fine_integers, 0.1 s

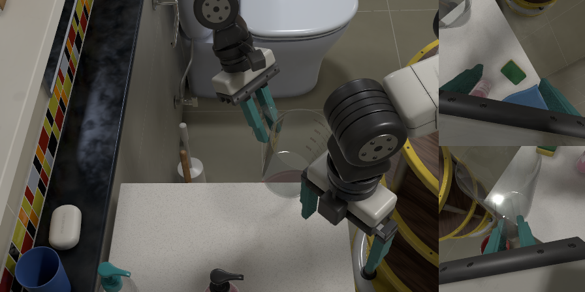R 492 -304 1033, 0 45 -89, 100 1 0, 22. L 600 -51 1111, 0 0 -100, 0 100 0, 110. Camera 976 162 1892, -37 -47 -80, -73 68 -6
49151,-30362,103305,-19492,-19725,-4678,2171,60030,-5074,111068,7,-31406,-22,11000

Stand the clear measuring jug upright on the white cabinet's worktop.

51311,-28116,101549,-20051,-17942,-6029,0,60030,-5057,111067,8,-31413,-8,11000
